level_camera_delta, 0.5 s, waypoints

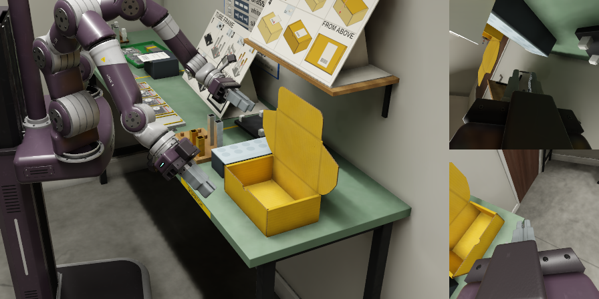R -35 693 1082, 70 60 -38, -48 1 -88, 4. L 71 717 1585, 71 35 -61, 53 29 79, 23. Base. Camera 1658, 0 48 88, 100 0 0

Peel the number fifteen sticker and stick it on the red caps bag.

R500500500500500500503 L416471593454435506498 B500500500
